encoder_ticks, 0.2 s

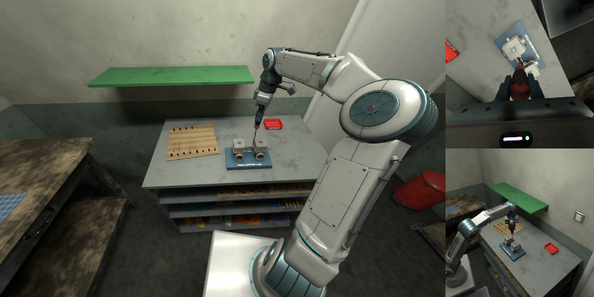R joints 32 30 58 81 -23 81 -46, 578 72 298, 1 5 -100, -95 31 0, 31. Torso joints 509. Camera 4 162 672, 69 9 -72, 13 -99 0
2407,2386,2708,2968,1790,2969,1524,31,509

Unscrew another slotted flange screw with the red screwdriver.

2402,2381,2708,2942,1795,2995,1524,23,509
